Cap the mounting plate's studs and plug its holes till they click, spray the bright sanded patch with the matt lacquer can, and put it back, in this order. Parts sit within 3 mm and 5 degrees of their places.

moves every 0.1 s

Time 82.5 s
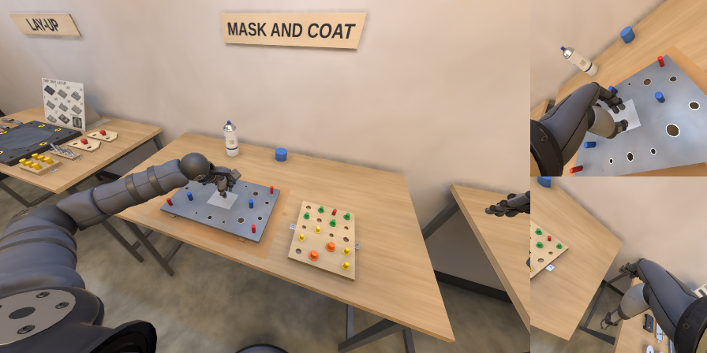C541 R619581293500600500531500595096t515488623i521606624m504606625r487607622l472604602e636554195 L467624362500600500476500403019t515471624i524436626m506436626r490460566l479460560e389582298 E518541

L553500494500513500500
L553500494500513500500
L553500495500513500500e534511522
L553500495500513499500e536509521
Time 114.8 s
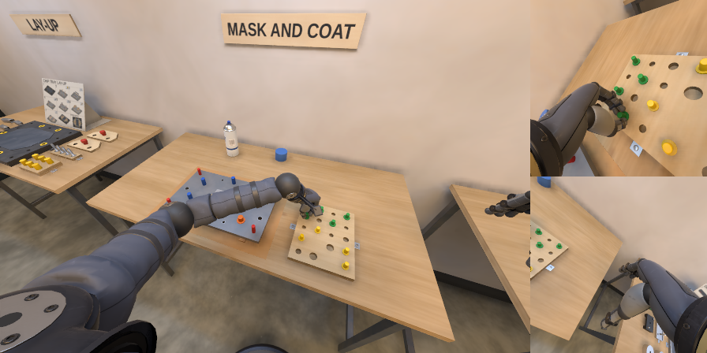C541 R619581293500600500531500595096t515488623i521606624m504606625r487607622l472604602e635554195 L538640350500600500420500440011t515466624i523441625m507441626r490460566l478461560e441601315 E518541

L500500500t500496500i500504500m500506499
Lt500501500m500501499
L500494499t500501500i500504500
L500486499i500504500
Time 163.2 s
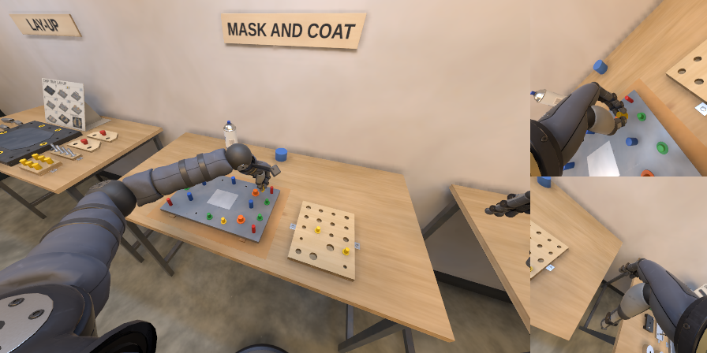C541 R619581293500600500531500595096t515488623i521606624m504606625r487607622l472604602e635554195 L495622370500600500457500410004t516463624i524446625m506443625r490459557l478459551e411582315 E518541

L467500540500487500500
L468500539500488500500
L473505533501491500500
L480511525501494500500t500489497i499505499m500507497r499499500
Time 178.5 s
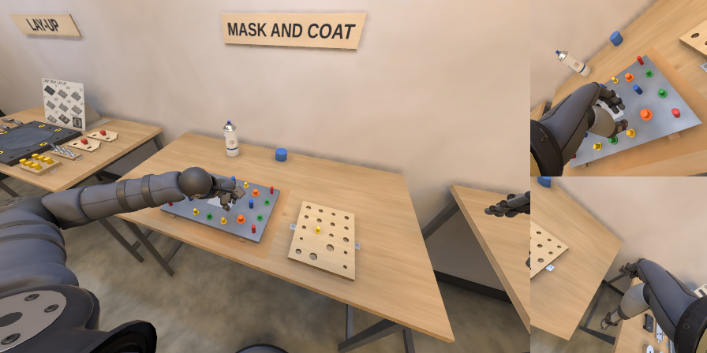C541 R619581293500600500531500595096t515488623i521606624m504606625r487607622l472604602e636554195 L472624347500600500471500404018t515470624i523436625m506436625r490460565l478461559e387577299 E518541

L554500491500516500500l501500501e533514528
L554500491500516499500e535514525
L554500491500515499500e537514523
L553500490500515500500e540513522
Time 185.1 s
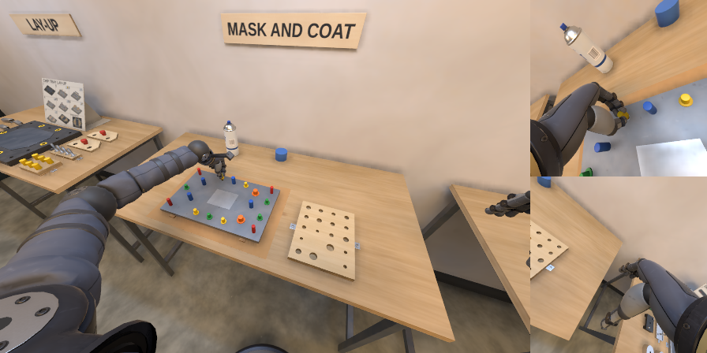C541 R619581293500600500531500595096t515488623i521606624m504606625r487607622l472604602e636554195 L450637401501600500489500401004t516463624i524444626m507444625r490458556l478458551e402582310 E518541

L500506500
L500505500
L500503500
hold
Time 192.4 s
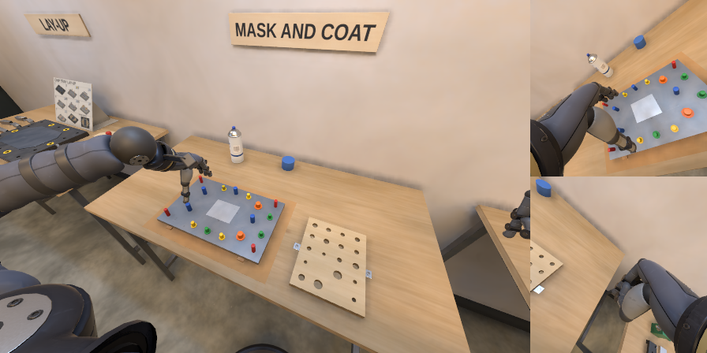C541 R619581293500600500531500595000t521544580i518547624m506543575r490540566l477539560e634554191 L449597343500600500469500405096t515512623i521395625m504394625r487394622l472396602e371558277 E518541

B549501521
B538501518
R499498494 B524500511
hold
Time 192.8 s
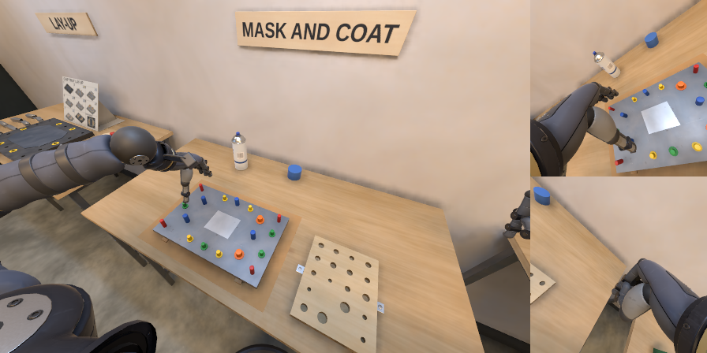C542 R619581292500600499531501595000t521544580i518547624m506543575r490540566l477539559e635554193 L449597343500600499469500405096t515512623i521395625m504394625r487394622l472396602e372557278 E518541

hold
R499498496
hold
hold
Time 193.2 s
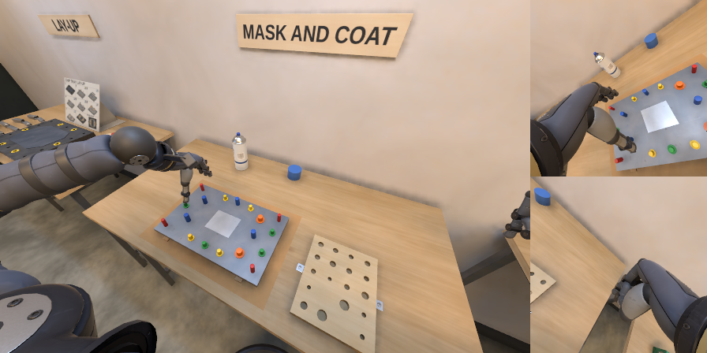C541 R619580293500600500531500595000t521544580i518547624m506543575r490540566l477539560e636554196 L449597344500600500469500405096t515512623i521395625m504394625r487394622l472396602e372558281 E518541

hold
hold
hold
L500500501500499499500t500491501i500506501m500506500r500505500l500504502
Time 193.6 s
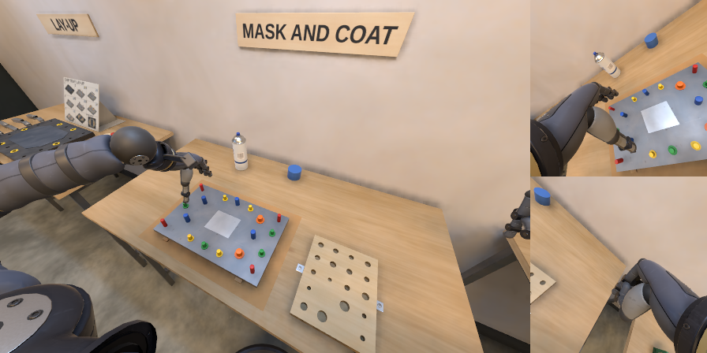C541 R619581293500600500531500595000t521544580i518547624m506543575r490540566l477539559e636554196 L449597344500600500469500405096t515512623i521395625m504394625r487394622l472396602e372558280 E518541

L500501506500498498500i500510501m500511500r500512500l500508505
L499503512500496495500t500492501
L499504516499494493500t500496500i500502499r500504499
L499505519499493492500i500500499r500501500l500501500
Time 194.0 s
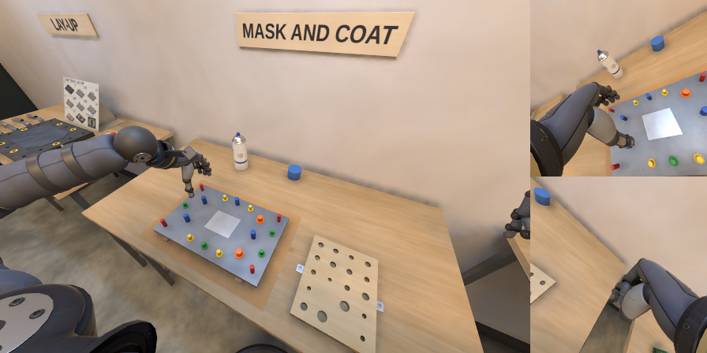C541 R619581293500600500531500595000t521544580i518547624m506543575r490540566l477539559e636554195 L449598349508600499476501403082t515502624i521405626m504405625r487404622l472404606e372558280 E518541

L500505521500492491500t500494501i500499500m500501500l500501500
L499506523501491490500t500499500i500501500r500501500l500501501
L499506523501491490500l501502501
L499506523501491490500
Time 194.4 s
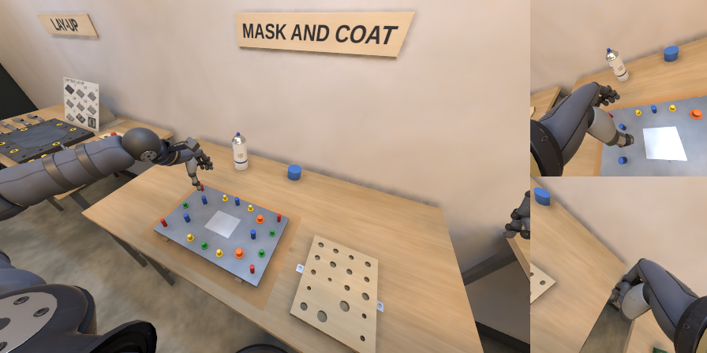C541 R619581293500600500531500595000t521544580i518547624m506543575r490540566l477539559e636554195 L450601359523597502489504401079t515500624i521406626m504405625r488405622l473405607e373560282 E518541

L499506523501492490500l500499500
L499507522501492490500l500499500
L499506522502491490500
L499506522502491489500l499500500
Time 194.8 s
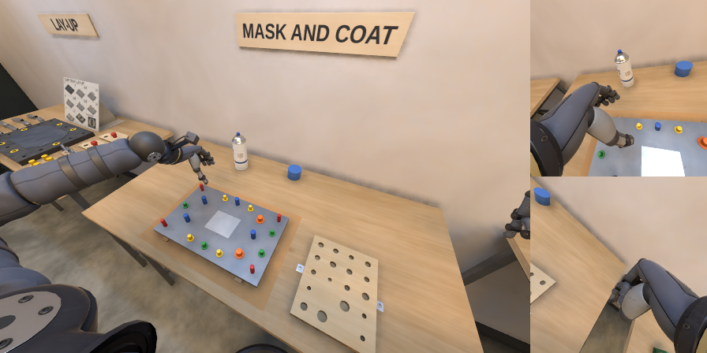C541 R619581293500600500531500595000t521544580i518547624m506543575r490540566l477539559e636554195 L450603369537593507503507400080t515500624i521406626m504405625r488405622l473405607e375562284 E518541

L500506522502492489500l500499500
L499507523503492489500
L499507522503492488500
L499506522504492488500
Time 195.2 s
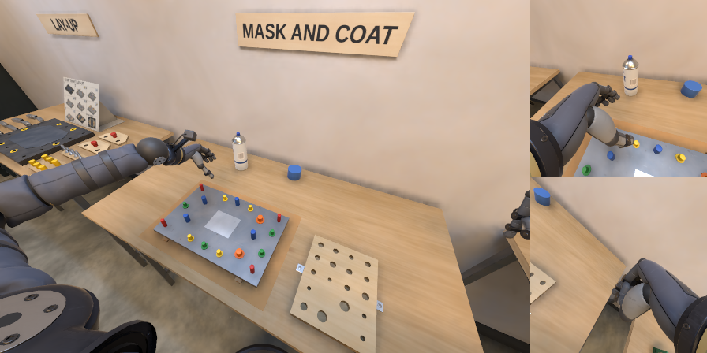C541 R619581293500600500531500595000t521544580i518547624m506543575r490540566l477539560e636554195 L450606379551585516516509402080t515500624i521406626m504405625r488405622l472404607e376565286 E518541

L499506522504492488500
L500507522504493487500
L500507522504493487500
L499507522505493487500
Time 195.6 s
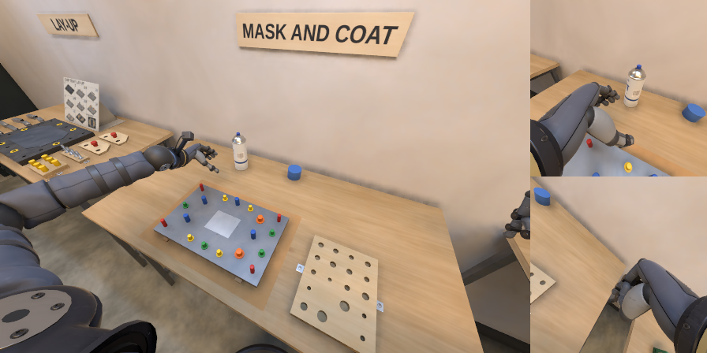C541 R619581293500600500531500595000t521544580i518547624m506543575r490540566l477539559e636554195 L451608389564572526528510405080t515500624i521406626m504405625r488405622l472404606e378569289 E518541

L499507522505493486500
L500507522505493486500
L500508522505493486500e510519507
L500508522505494485500
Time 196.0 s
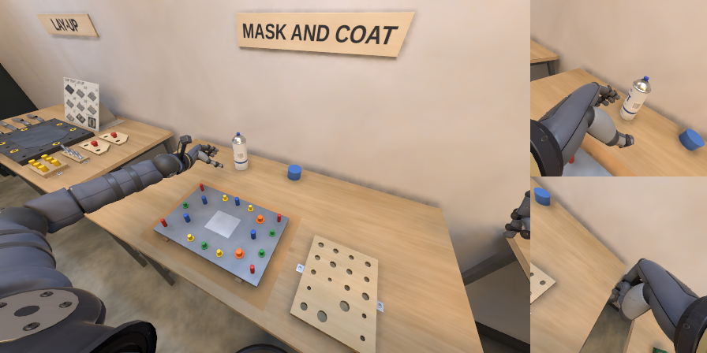C541 R619581293500600500531500595000t521544580i518547624m506543575r490540566l477539559e636554195 L451611398573558537538510408080t515500624i521406626m504405625r488405622l472404606e382577291 E518541

L500507523505494485500
L500508523505494484500
L500508522506494484500
L499509522505494484500
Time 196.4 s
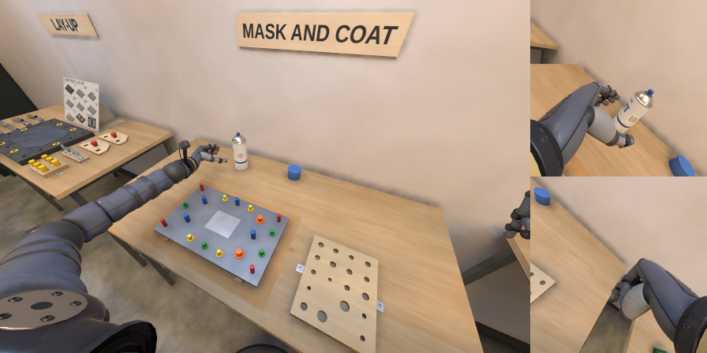C541 R619581293500600500531500595000t521544580i518547624m506543575r490540566l477539559e636554195 L452614409581533548548507413080t515500624i521406626m504405625r488405622l472404606e389591293 E518541

L499509522505494484500
L500507520505495485500
L501507517504496488500
L501504512503497491500
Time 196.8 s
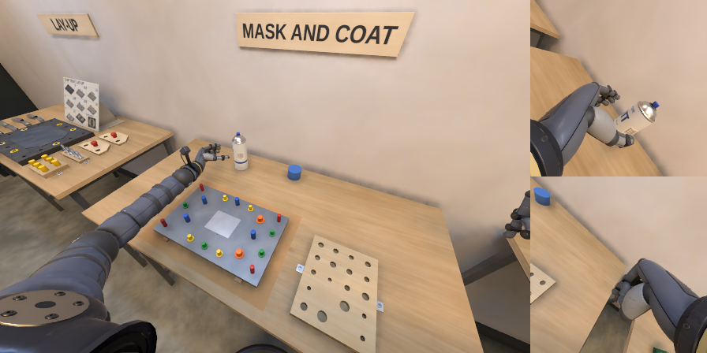C541 R619581293500600500531500595000t521544580i518547624m506543575r490540566l477539560e635554195 L452616418583514554554501416080t515500624i521406626m504405625r488405622l472404606e401603295 E518541

L501502507502498494500
L500501503
hold
hold
hold
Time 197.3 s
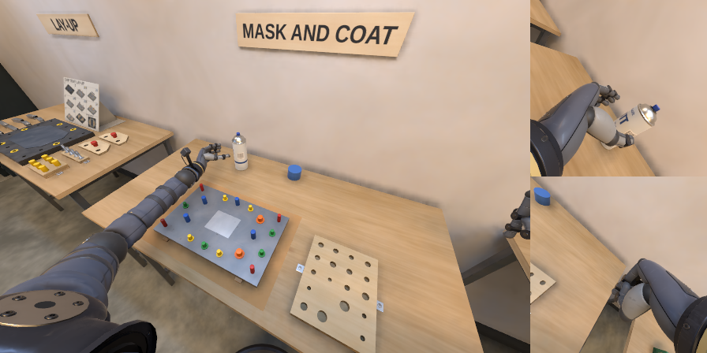C541 R619581293500600500531500595000t521544580i518547624m506543575r490540566l477539560e636554195 L452616419583510555556500417080t515500624i521406626m504405625r488405622l472404606e405606296 E518541

L504502504
L509503508
L517504514
L523506518
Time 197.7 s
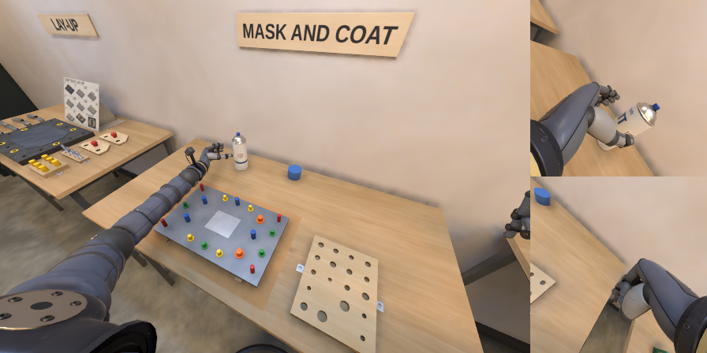C541 R619581293500600500531500595000t521544580i518547624m506543575r490540566l477539559e636554195 L456618422583510555555500417080t515500624i521406626m504405625r488405622l472404606e409606300 E518541

L525506519
L525505517
L524505516
L524505515
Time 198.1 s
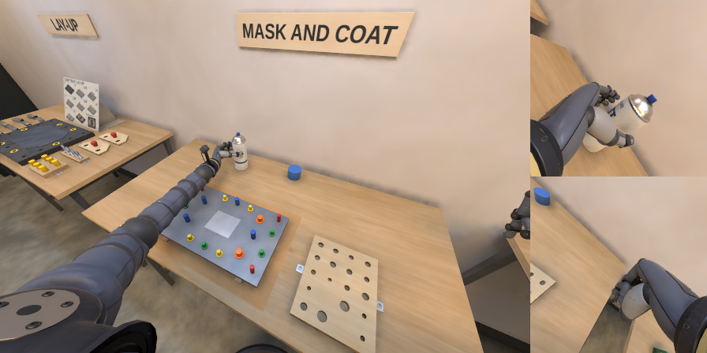C541 R619581293500600500531500595000t521544580i518547624m506543575r490540566l477539560e636554195 L466620430583510555555500417080t515500624i521406626m504405625r488405622l472404606e421605307 E518541

L521503514
L518502512
L514502510
L510502507
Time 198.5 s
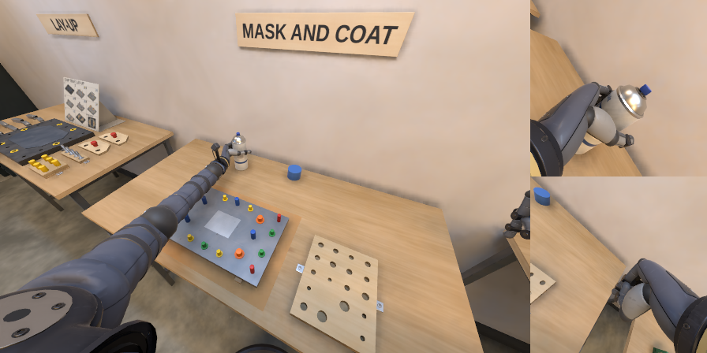C541 R619581293500600500531500595000t521544580i518547624m506543575r490540566l477539560e635554195 L474621435583510555555500417080t515500624i521406626m504405625r488405622l472404606e432602313 E518541

L505501504
hold
hold
Lt500495500i500503500m500504500r500504500l500501501
Lt500494500i500504500m500505500r500505500l500502501
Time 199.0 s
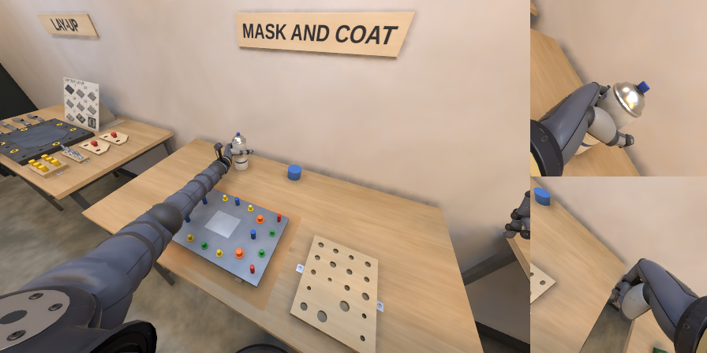C541 R619581293500600500531500595000t521544580i518547624m506543575r490540566l477539559e636554195 L476622436583510555556500417079t515500624i521406626m504406625r488406622l472404607e434601314 E518541

Lm500505500r500505500l500503501
Lt500495500i500504500m499505500r500505500l500499500
Lt500495500i500504500m499505500r500505500
Lt500495500i501504500m500505500r500505500
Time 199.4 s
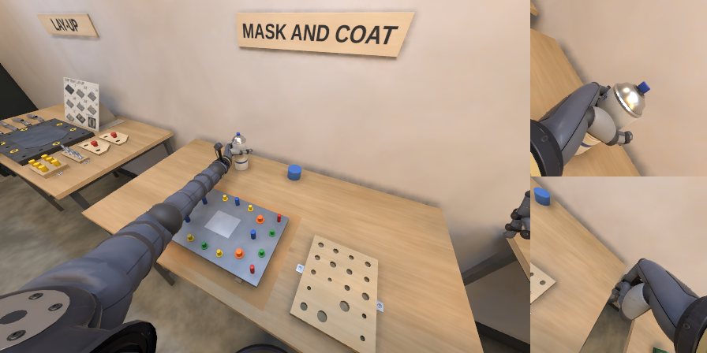C541 R619581293500600500531500595000t521544580i518547624m506543575r490540566l477539559e635554195 L476622436583510555556500417066t515493624i520411626m504413625r488412622l472405607e434601314 E518541

Lt500495500i501504500m500505500r500505500
Lt500495500i500504500m500505500r500505500l500498499
Lt500496500i500504500m500505500r500505500
Lt500501500i500505500m500505500r500505500l500498499
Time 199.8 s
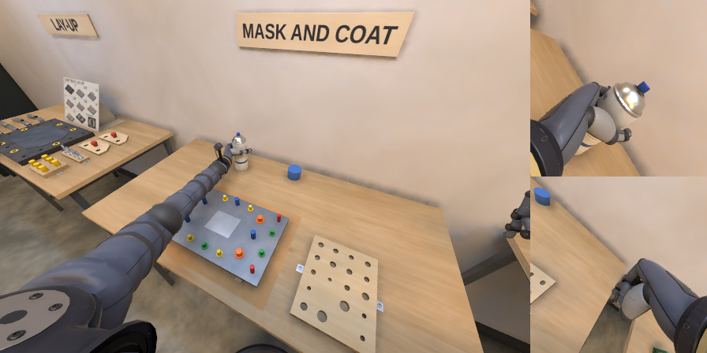C541 R619581293500600500531500595000t521544580i518547624m506543575r490540566l477539559e635554195 L476622436583510555556500417055t515488624i521416626m504419625r488419622l472403606e434601314 E518541

L500500500i500505500m500505500r500505500l500497499
Li500505500m500505500r500505500l500497499
Li500505500m500505500r500505500
Li500505500m500505500r500505500l500499499
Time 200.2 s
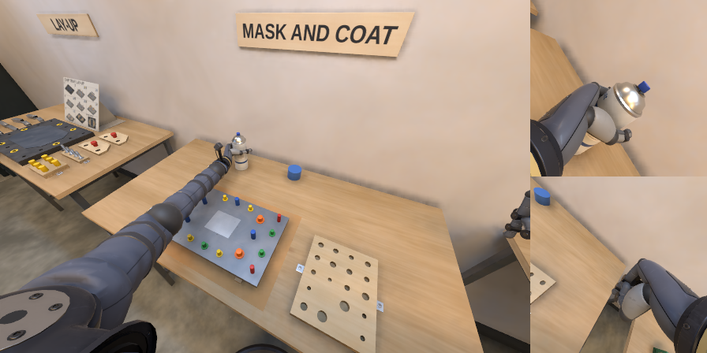C541 R619581293500600500531500595000t521544580i518547624m506543575r490540566l477539559e636554195 L476622436583510555556500417051t515490624i521422626m504425625r488425622l472400605e434601314 E518541

Li500505500m500505500r500505500
Li500500499m500505500r500505500l500498499
Li500499500m500505500r500505500l500496498
Lm500505500r500505500
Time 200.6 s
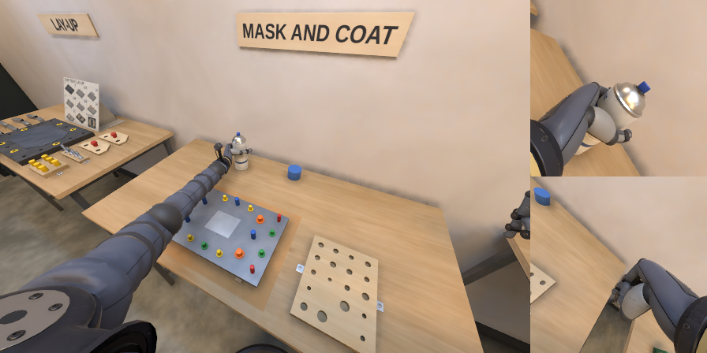C541 R619581293500600500531500595000t521544580i518547624m506543575r490540566l477539560e636554195 L476622436583510555556500417047t515490624i521424625m504431625r488431622l472398603e434601314 E518541

Lm500505500r500505500
Lm500505500r499500500
Lm500505500r500499500
Lm500505500
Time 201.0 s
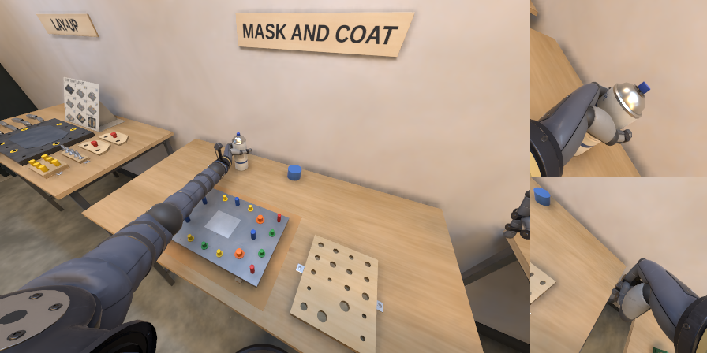C541 R619581293500600500531500595000t521544580i518547624m506543575r490540566l477539559e636554195 L476622436583510555556500417045t515490624i521424626m504437625r487432622l472396602e434601314 E518541

Lm500505500
Lm500502500
Lt502474496i500513497m500505497r500503499
Lt504450484i499526493m501511494r500506498l500502501
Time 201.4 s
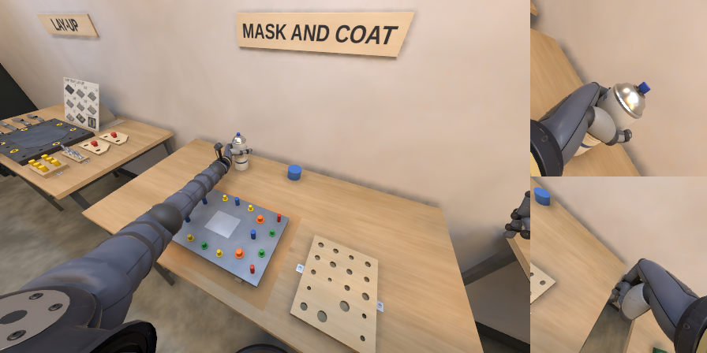C541 R619581293500600500531500595000t521544580i518547624m506543575r490540566l477539559e636554195 L476622436583510555556500417039t515488624i521426625m504440625r488432622l472396602e434601314 E518541

Lt507438470i499533488m501517491r500509497l500503502
Lt506446473i499527490m501518490r501510497
Lt505451477i499524492m501518491
Lt505454479i499522494l500502501
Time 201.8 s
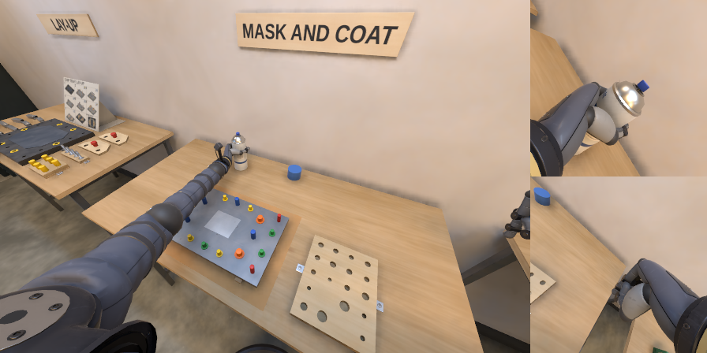C541 R619581293500600500531500595000t521544580i518547624m506543575r490540566l477539560e636554195 L476622436583510555556500417022t516476620i521435621m505442623r488435621l472399604e434601314 E518541

Lt505453479r501509497l500503502
hold
hold
R495500501500499501500 L500494499t505451477i499523493l501503502
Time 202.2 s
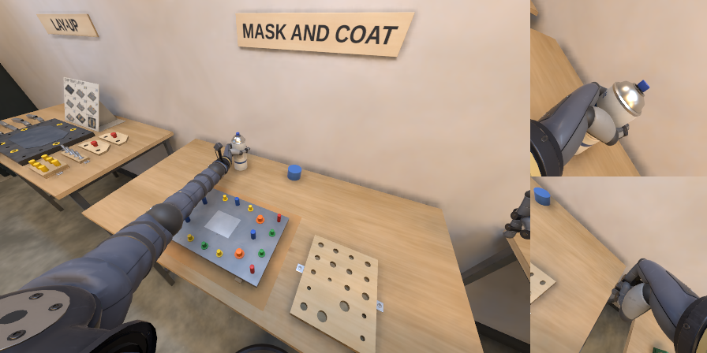C541 R619581293500600500531500595000t521544580i518547624m506543575r490540566l477539559e636554195 L476622436583510555556500417024t517477621i521434622m507443623r488435620l472402606e434601314 E518541

R488500503501498503500 L499487497
R476500505502497505500 L497476495
R466499506502495507500 L496470492l500498499
R458499508502493509500 L493464486i499522493r500509497l500508503
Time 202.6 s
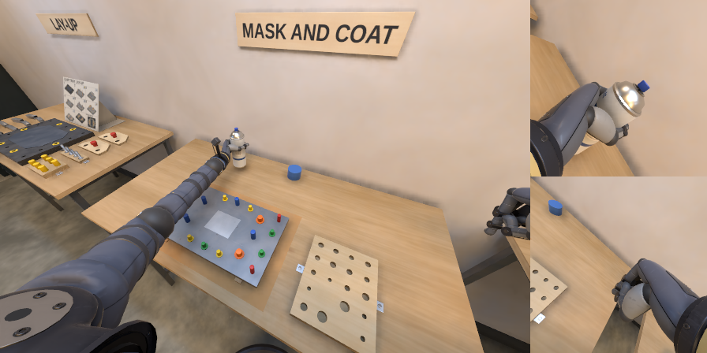C541 R609581295493600502526500596000t521544580i518547624m506543575r490540566l477539559e636554198 L475614434583510556556500417023t516477621i521434622m507443623r488435620l473404606e428602311 E518541

R452500511503493511500 L490464480
R450501512504493511500 L485470470498501502500i499521494l501510503e457499481
R449501512504492511500 L481478461497503503500l501504501e448493476
R449500511503492511500 L479487455495505504500e444486474
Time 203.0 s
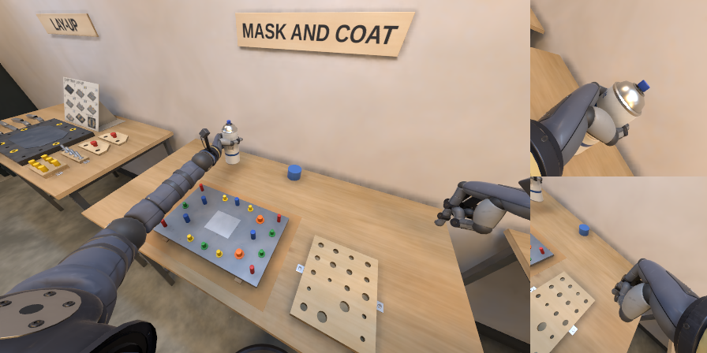C541 R588581300477597505515499599000t521544580i518547624m506543575r490540566l477539560e637554207 L468602422583513554555499416023t517477621i522435622m507443623r488435620l473411609e410603303 E518541

R450500511503493511500 L478495453494506505500e444477473
R450501511504493511500 L478499453492507507500e445466473
R451501512504493511500 L478500453491507508500e448456474
R451501512504493511500 L478500452491508508500e453447475
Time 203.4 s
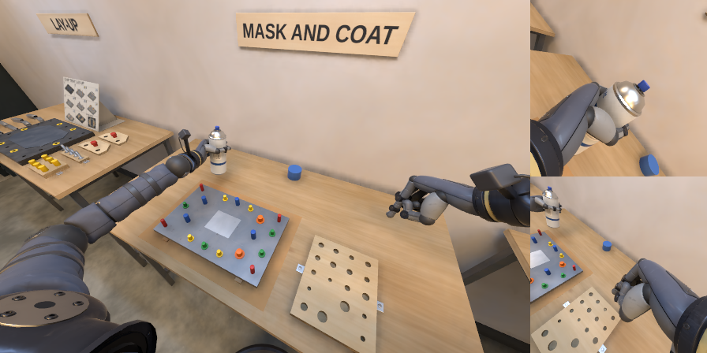C541 R565581306461592506505496600000t521544580i518547624m506543575r490540566l477539559e637556220 L459601402585526545548495412023t517477621i522435622m507443623r488435620l473410608e388591291 E518541

R450501511504493511500 L478501452490509509500
R450501511504493510500e493504535 L477500453489509509500
R450501512504492510500 L476500454489509509500t504451478r501509497l501501500
R451501512504493510500 L476501454489509510500
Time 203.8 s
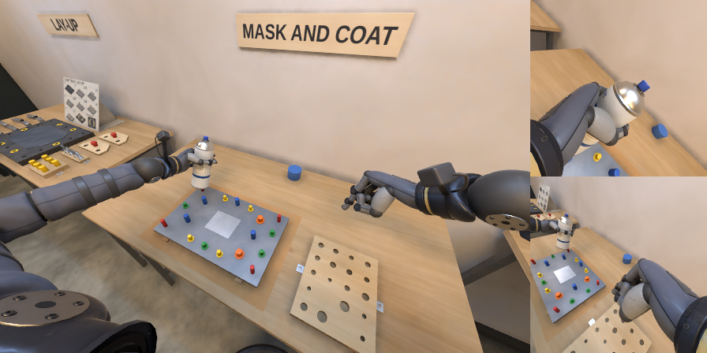C541 R543582311447585506495490599000t521544580i518547624m506543575r490540566l477539559e633558236 L450603382586543529538486409024t517477621i522435622m507443623r488435620l473410608e373566280 E518541

R451501512504493511500 L477501454489509510500
R450501512504493511500 L478501454489509510500
R450501512504493510500 L478502454489509510500
R450501512505493510500 L477502455489509510500t505451478i498520495l500501500
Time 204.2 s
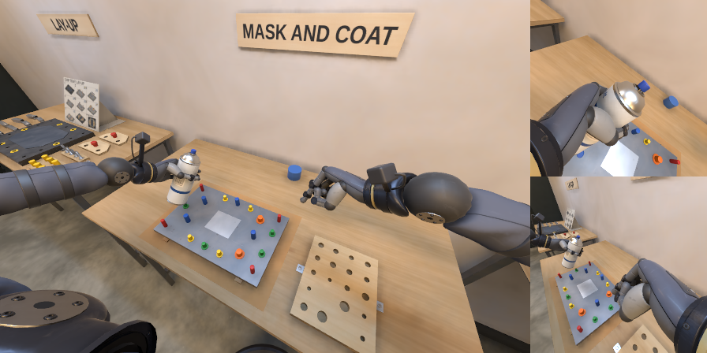C541 R520582317434575503486483598000t521544580i518547624m506543575r490540566l477539560e625566252 L440605361581558511529476407024t516477621i523435622m508443623r488435620l474410608e369546268 E518541

R450501512505493510500e473518535 L477503455489508510500
R450501512504494509500 L477503456490508509500
R451501513504494509500 L477504456491508508500
R450501513505493510500 L477503456491507508500
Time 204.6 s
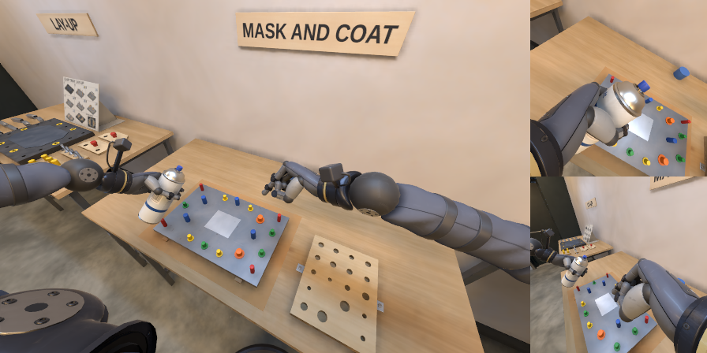C541 R498581322424565500479475594000t521544580i518547624m506543575r490540566l477539559e613573267 L430607341573568492522466409024t516477621i522434622m508443623r488435620l474410608e369534256 E518541

R450501513505493509500 L477504456492506507500
R450501512504494509500 L478504459494505506500
R450502512504494509500 L480504463495504505500
R450502513505493509500 L485502473496503504500
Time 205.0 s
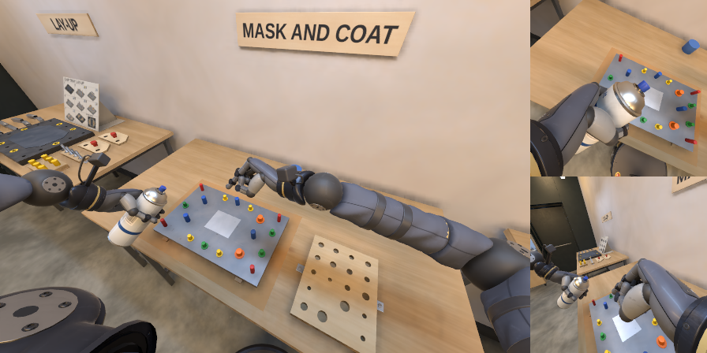C541 R476582327416555495473466590000t521544580i518547624m506543575r490540566l477539559e595582278 L421609323566573480519459411024t516477621i522434622m508443623r488435620l474410608e370527243 E518541

R450501514505493509500 L491501484
R450502514505493509500 L496500493499501501500
R451502514505494509500
R456501513504495508500
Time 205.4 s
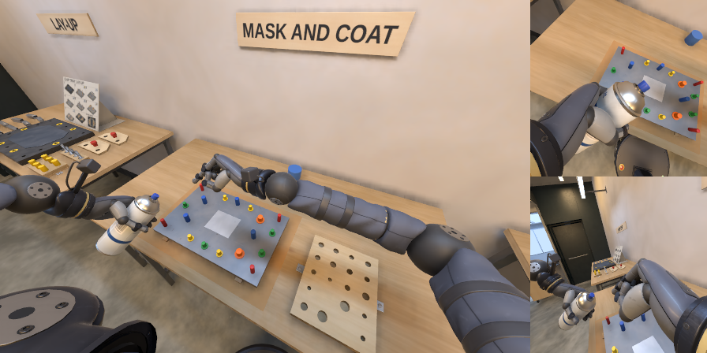C541 R453582333411544489468456584000t521544580i518547624m506543575r490540566l477539559e577582286 L419610318564573478518457412024t516477621i522434622m508443623r488435620l474410608e371526240 E518541

R463501511503495507500 L500499500500500501500
R474501508503496505500
R485500505 Lt506452479m497516493
R494500502501500501500
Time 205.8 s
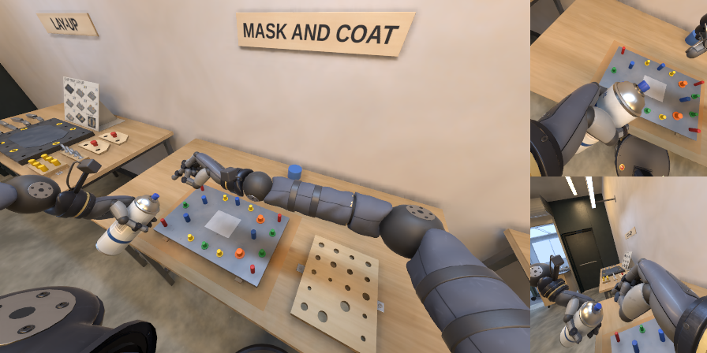C541 R441582336409538485467451580000t521544580i518547624m506543575r490540566l477539560e565575291 L419610318564573478518457412024t516477621i522433622m506443623r488435620l474410608e371526240 E518541

R499499501 Lm499514494r501510497
Lm503509497
hold
Lm502512495
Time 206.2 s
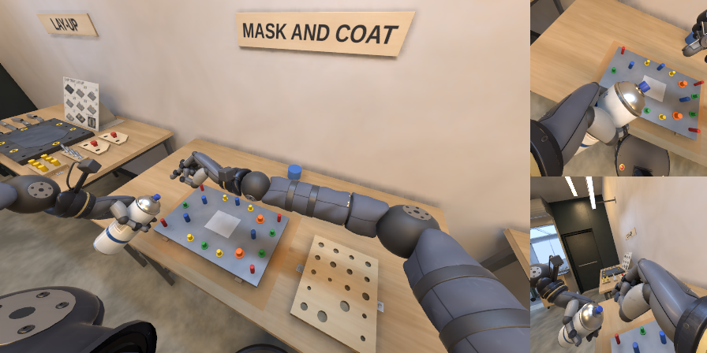C541 R440582337408537486467450580000t521544580i518547624m506543575r490540566l477539559e564575291 L419610318564573478518457412024t516477621i522433622m503442624r489437620l474410608e371526240 E518541

hold
R502499499
hold
Lm501514494l499500500
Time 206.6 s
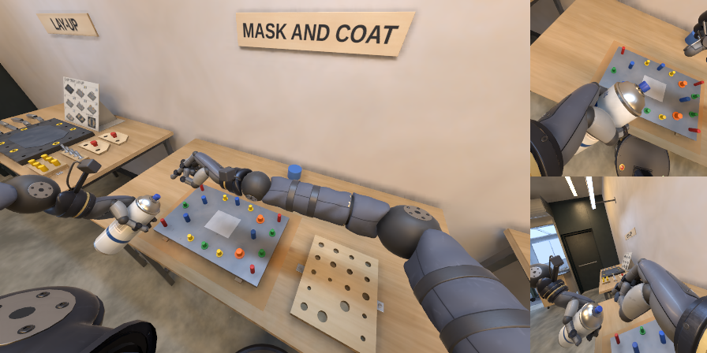C541 R440582336408537486467450580000t521544580i518547624m506543575r490540566l477539559e564576291 L419610318564573478518457412024t516477621i522433622m504443624r489437620l474410608e371526240 E518541

hold
hold
R497502497 L500498499500499500500
R494505494 L500498498500499499500
R489509490 L500498498500499499500
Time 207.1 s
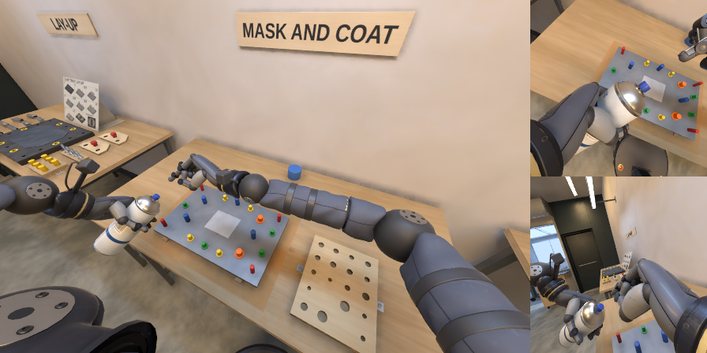C541 R438583335408537486467450580000t521544580i518547624m506543575r490540566l477539559e563578290 L419610318566572478518457412024t516477621i522433622m504443624r489437620l473410608e371526239 E518541

R485512488 L500498498500499498500
R484513488 L500498499500499498500
R486511489 L500498499501499498500
R490509492
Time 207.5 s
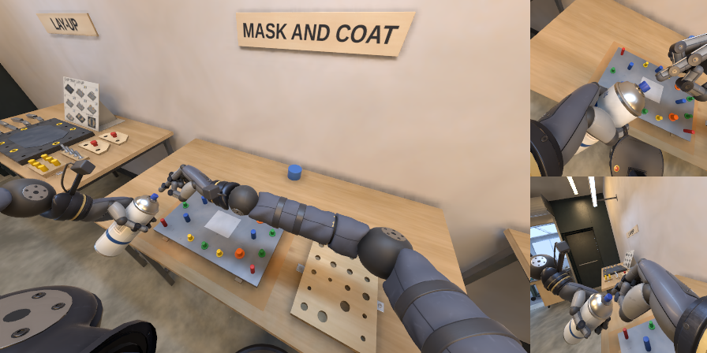C541 R432589330408537486467450580000t521544580i518547624m506543575r490540566l477539559e558588287 L419609318569570480518457412024t516477621i522433622m504443624r489437620l473410608e371527238 E518541

R492507494 L501498499
R492507494 L502497500
R491508493 L503496501
R490509492i499501500 L504495503
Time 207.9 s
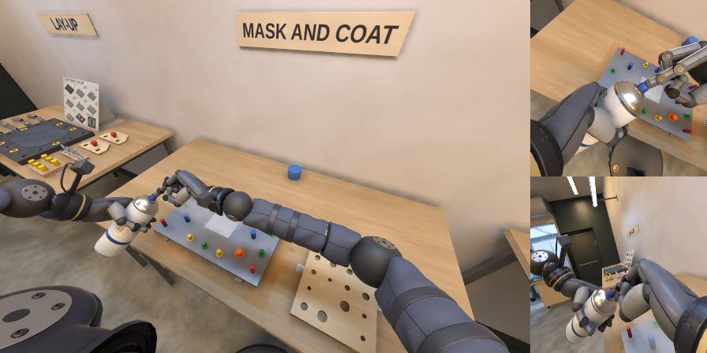C541 R429591328408537486468450580000t521544580i518548625m506543575r490540566l477539559e554593285 L419609317569570480519456412024t516477621i522433622m504443624r489436620l473410608e371527237 E518541

R490510491 L506494503
R494509491i499501500 L509493501t507450476i498524492m501514493r499505499l499508502
R498509490i499500500 L513493500
R501509488 L516493498
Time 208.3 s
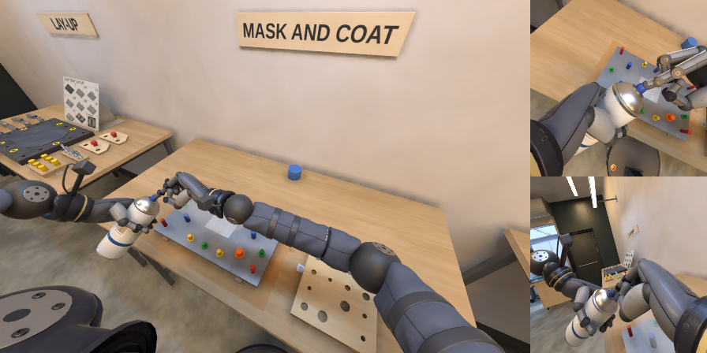C541 R430591327408536487469449580000t521544580i517550625m506543575r490540566l477539559e555596283 L421609317570569480519455412023t514477620i519434621m504443623r487436621l471414609e371527238 E518541

R504508487i500499500 L517493497l501505501
R505508487i500499500 L518493497
R504508487i500498499 L518493497501502503500
R504508487i500496499 L517493495
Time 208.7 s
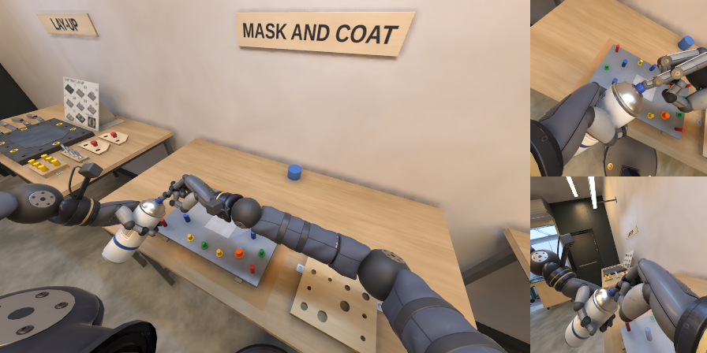C541 R435591325408536487469449580000t521544580i517551625m506543575r490540566l477539559e559600281 L426609314570568480519455413023t514477621i519435621m505443623r487436621l471415609e371525238 E518541

R503508486 L516493495
R499508483i501496499 L513493493
R495509481i501494498 L508494491
R490509480i501493498 L503494490
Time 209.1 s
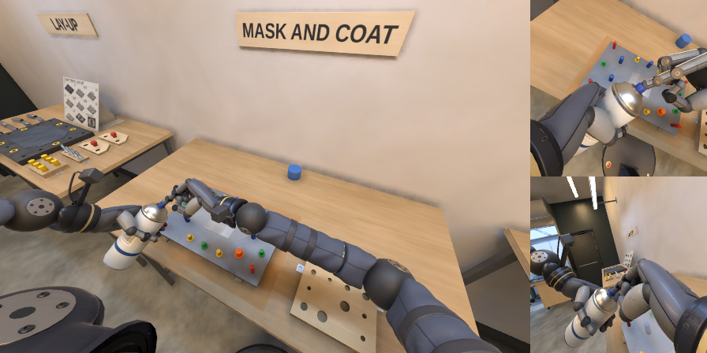C541 R438591320408536487469449580000t521544580i517552626m506543575r490540566l477539559e562604278 L429609310571568481519455413023t514477620i519435621m505443623r487436621l472415609e372523236 E518541

R486508481i501492497 L499494490
R483508484 L496493493
R481508488 L493493497
R480509493i501494498 L492494503
